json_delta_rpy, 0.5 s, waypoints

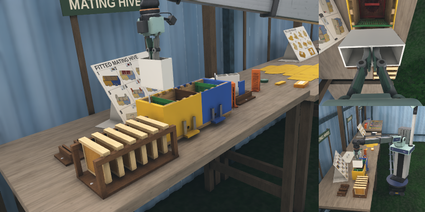R 1033 -111 282, 1 0 -100, -50 87 0, 3. Camera 1206 748 408, -19 -93 -31, -97 23 -10

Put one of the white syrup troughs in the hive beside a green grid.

{"arm": {"position": {"x": 6.5, "y": 4.1, "z": -113.4}, "rotation": {"roll": 0.4, "pitch": 0.3, "yaw": -1.7}, "grip": 0.00}}
